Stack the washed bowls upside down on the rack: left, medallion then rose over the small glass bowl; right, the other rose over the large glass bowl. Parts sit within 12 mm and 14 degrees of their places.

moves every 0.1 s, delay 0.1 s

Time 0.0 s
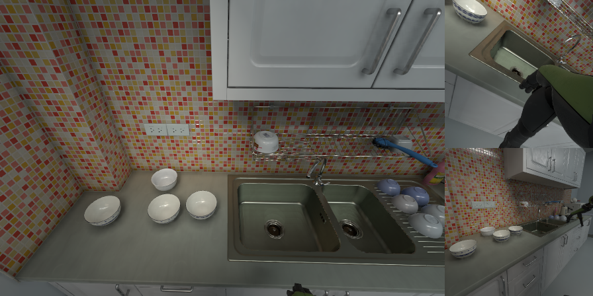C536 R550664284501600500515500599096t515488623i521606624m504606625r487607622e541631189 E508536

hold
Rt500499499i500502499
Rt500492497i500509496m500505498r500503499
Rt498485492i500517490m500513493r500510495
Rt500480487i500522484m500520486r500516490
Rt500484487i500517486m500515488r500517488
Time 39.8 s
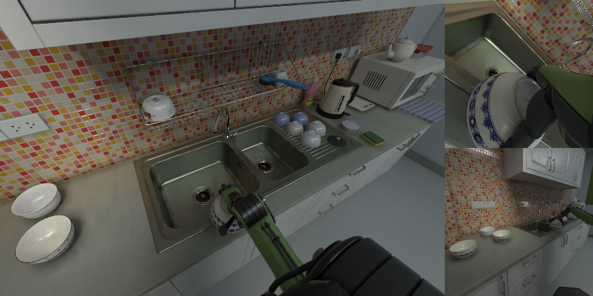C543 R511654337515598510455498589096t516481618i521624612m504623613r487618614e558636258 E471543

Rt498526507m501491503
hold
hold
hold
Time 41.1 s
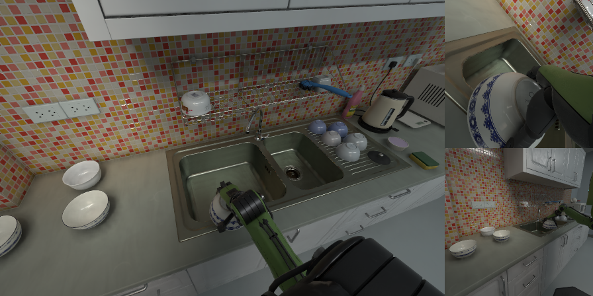C543 R510653338515598510455498589096t515481618i522623612m504623613r488618614e557636260 E471543

B500500549
B500500535
B500500517
R501499499
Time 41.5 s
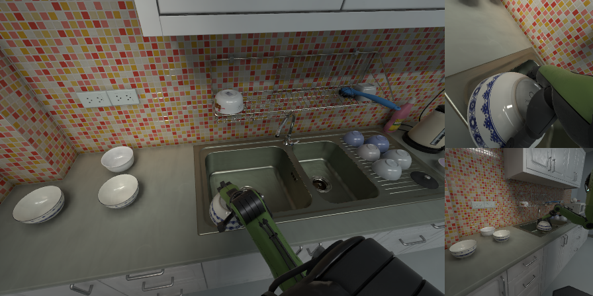C543 R510653338515598510455498589096t515481618i522623612m504623613r488618614e557636260 E471543

hold
hold
Rt500524507m501491503r500494503
hold
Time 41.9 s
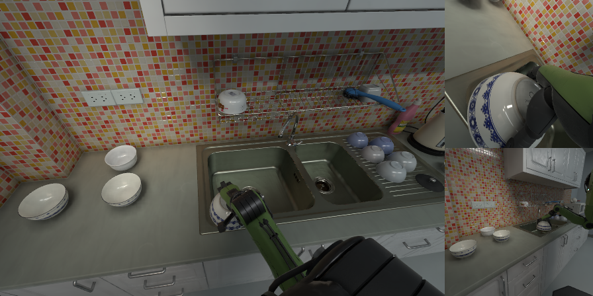C543 R510653338515598510455498589096t515481618i522623612m504623613r488618614e557636260 E471543

hold
R500493506502500500500i498480508r500498501
R500486514504501500500
R500478523506502500500
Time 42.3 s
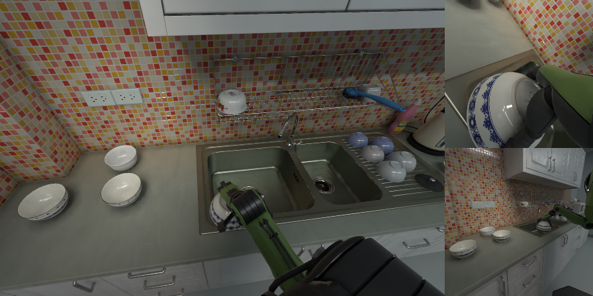C543 R510652339515598511455497589096t515480618i522623613m504623614r487617615e557636261 E471543

R501471529508503501500
R502466532509503501500
R502463532509503501500
R503462531509503501500
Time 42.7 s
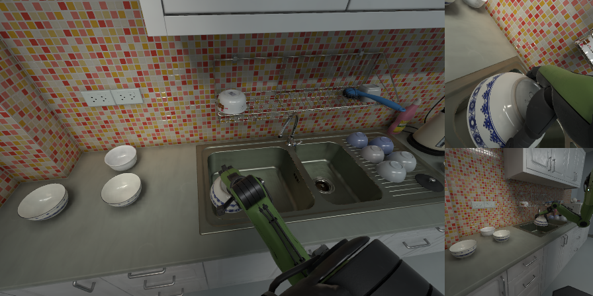C543 R511641351515597521459487590096t515481618i522623613m504623614r487618615e557635273 E471543

R504461529510504501500
R505460528510504501500
R506459527510504501500
R507458525509504501500
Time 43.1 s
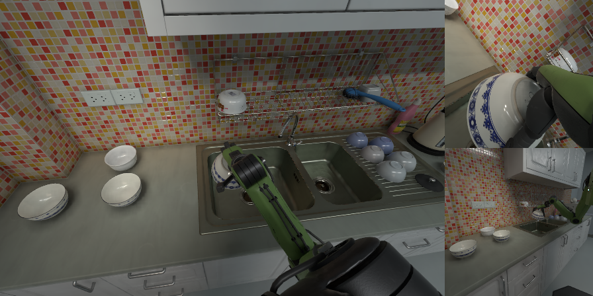C543 R512625364514593533464474590096t515481618i522623613m504623614r487618615e557630287 E471543

R508457523509505501500
R508458523509505502500
R509459525508506502500
R510461528506507503500
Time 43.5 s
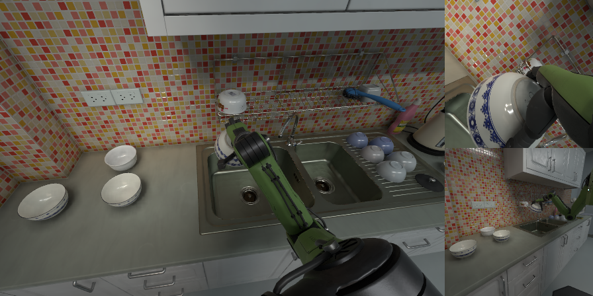C543 R515607375515589544470462588096t515480618i522623613m504623614r487618615e558623300 E471543

R510463532503508503500
R511466535501508503500
R510469538499508504500
R508474541497507503500t500523506r501497501
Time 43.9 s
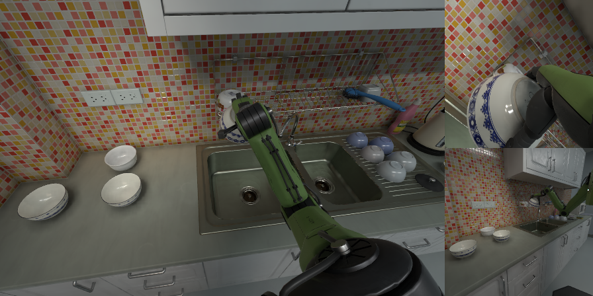C543 R520591389516587546482457588096t515480618i522623613m504623614r487618615e554614313 E471543

R506478544495504501500
R502483545494502500500
R499486545494499499500
R496492540494497498500
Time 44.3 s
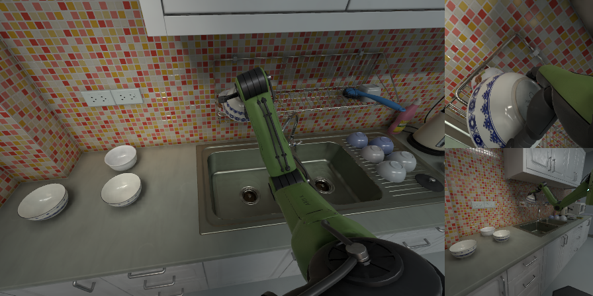C543 R522582408517591538490463592096t515480618i522623613m504623614r488617615e545601326 E471543

R495496534494496498500
R495500528494496498500
R495502522494496498500
R495504517494497498500
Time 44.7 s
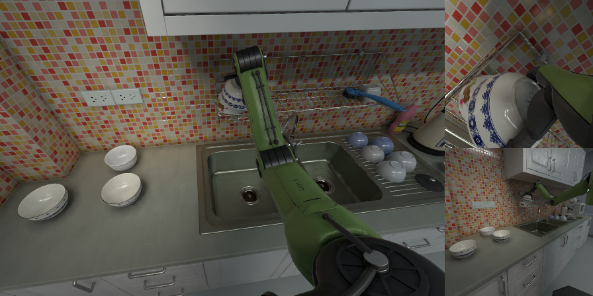C543 R521581423518594529485474595096t515480618i522622613m504622614r488617615e536588334 E471543

R495505514495497499500
R494506511495497499500
R495506509495497499500
R495506507496497499500
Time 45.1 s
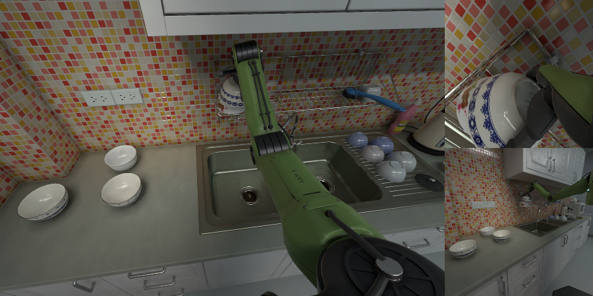C543 R519583429519596521481483597096t515480618i522622613m504622614r488617615e532580337 E471543

R495505505497497499500
R496505504497498499500t501524507m501493502r500497501
R496505504497498499500
R497506504497498499500
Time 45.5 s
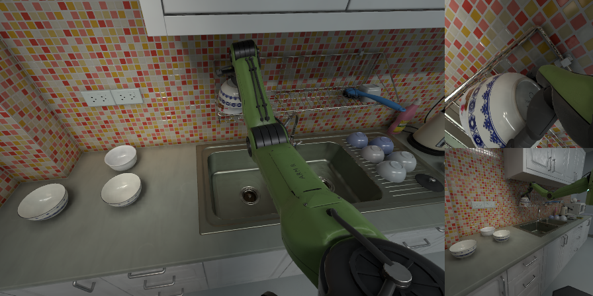C543 R517586432520597516477489597096t515480618i522622613m504622614r488617615e530575338 E471543

R497505504497498499500
R497506503497498500500
R497506501497498500500t500525507i498480508m501491503r500493503
R497508500497499499500t500526507
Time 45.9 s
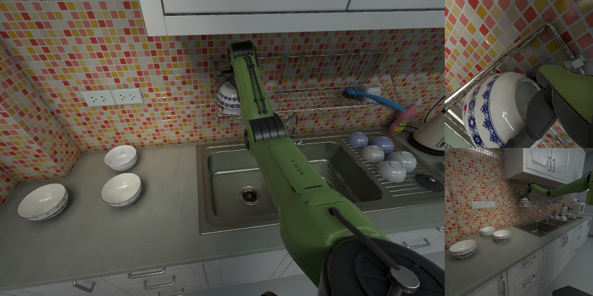C543 R516589434520597511474494596096t516480618i522622613m504622614r488617615e528570339 E471543

R497509499497499500500
R498511496497500500500
R500510494498501500500t499527507r501496502
R502508492499502500500
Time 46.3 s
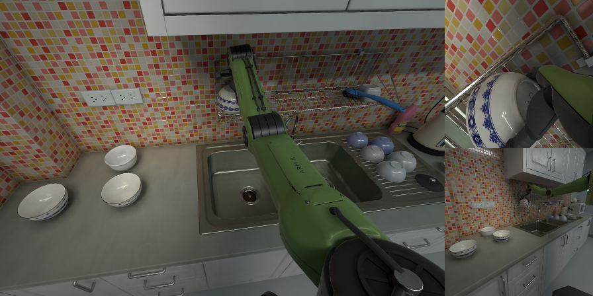C543 R515594433520598507473499596096t516480618i521622613m504622614r487616616e527569339 E471543

R503503493500502500500
R502501495r501497501
hold
hold
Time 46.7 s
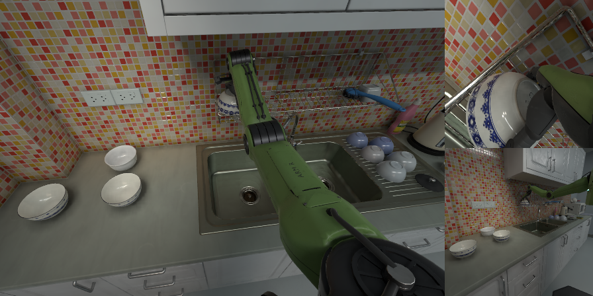C543 R516596431521598506475499597096t516481618i521622613m504622614r487616616e528574338 E471543

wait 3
R500498499
R500498499500500500500
hold
hold
R500499498
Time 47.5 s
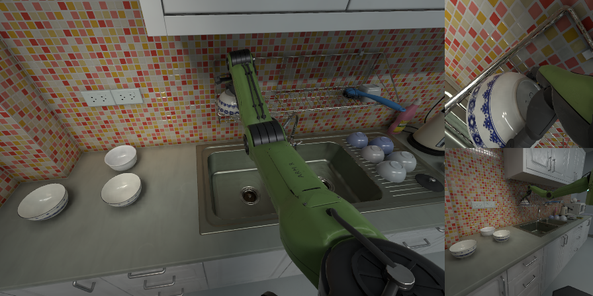C543 R516596431521598506475500597096t516481618i521622613m504622614r488616616e528574338 E471543

R500501498
R500502499
R500503499
R500504499500501500500
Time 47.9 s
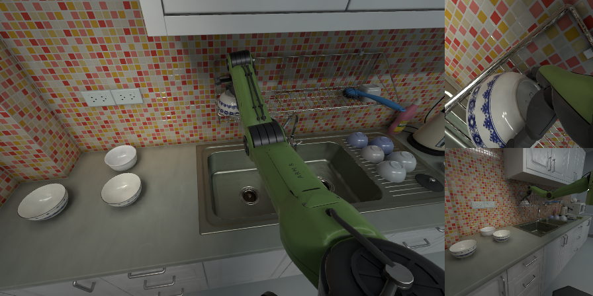C543 R516597431521598506475499597096t516481618i521623613m504622614r488616616e528575338 E471543

R500504499
R501506499t499527507m501492502r501495502
R500499500
hold
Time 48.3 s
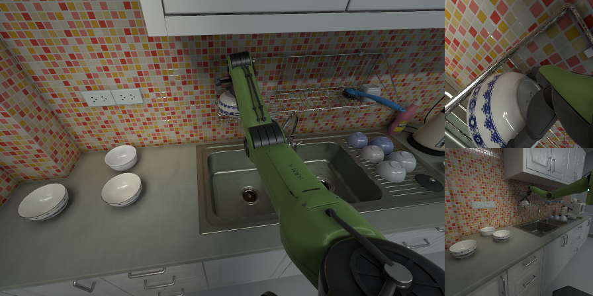C543 R516598431521598506476499597096t515481618i521623613m504623614r488617616e528575338 E471543

R500499500500500500500
hold
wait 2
R500500499t500513504i499490504m501496501r500498501
R500498499t501500500i500500501m500500501r500500501
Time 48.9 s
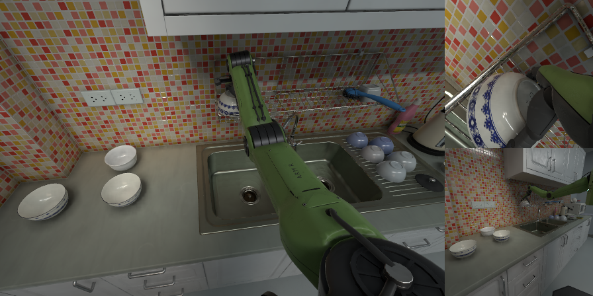C543 R516597430521598506476499597096t515481618i522623613m504622614r488616616e528575338 E471543

R501491498501500500500t500498499i500501499m500501499r500501499
R502483497502500500500t499497499i500502498m500502498r500502498
R503481494503501500500t499496498i500504496m500504496r500505495
R504484492505502501500t500489492i500506494m500506495r500511491
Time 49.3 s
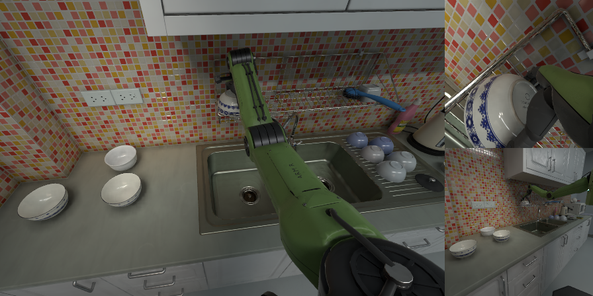C543 R516594430521598507476498597096t515479617i522624612m504624613r488618615e528575338 E471543

R505489490506504501500t501489492m500505496r500511491
R506491489507504501500t501491493r500508493
R505492485507504501500t500495495r500504497
R505492482507504501500t500497497i499500500
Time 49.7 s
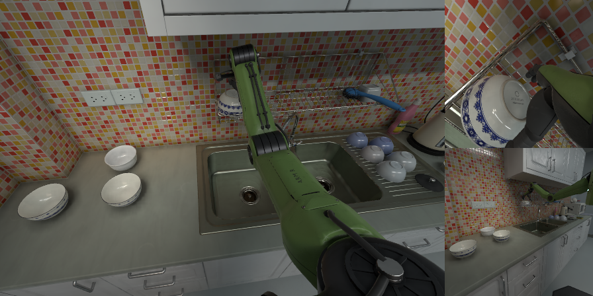C543 R518588426520597515480489597096t515467609i522629607m504630608r487629605e532582336 E471543

R505493478508504502500t500498498
R505495474509504502500
R505497468510503502500
R505498463510502502500
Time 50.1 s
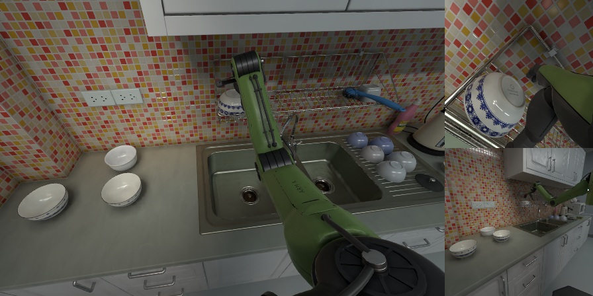C543 R520585417519595526486476596096t515464606i521629607m504630608r487631604e538593331 E471543

R504504458510501501500
R504512455510500501500
R501518453509497500500
R497522453508494498500
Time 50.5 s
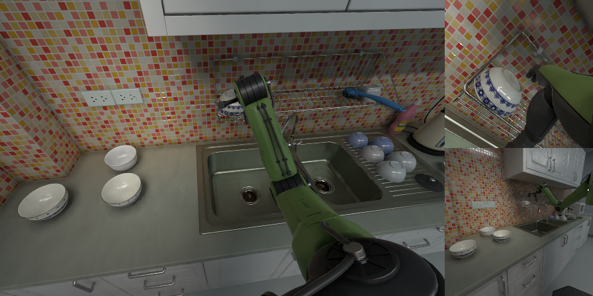C543 R522587401517590541489460591096t515464606i521629607m504630608r487631604e549607321 E471543

R492528457505490496500
R488533462502488494500
R487531467501488494500
R489526471500490495500
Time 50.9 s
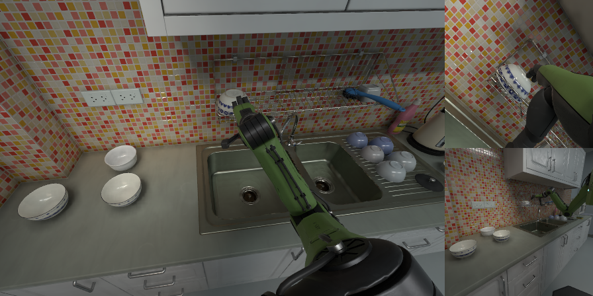C543 R520597383516584551475453585096t515464606i521629607m504630608r487631604e561618306 E471543

R492518477500492496500
R494513483500494498500
R496507491
hold
